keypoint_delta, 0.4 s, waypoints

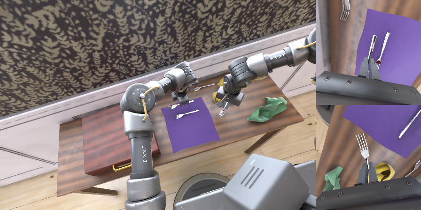R 231 807 428, 0 100 0, -85 0 52, 5. L 7 821 469, -2 100 3, 26 4 -97, 5. Base. Camera 883, -13 86 49, 99 15 0

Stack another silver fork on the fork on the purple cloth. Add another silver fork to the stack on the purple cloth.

R503496507492499499507499501 L517509476501500503504501493
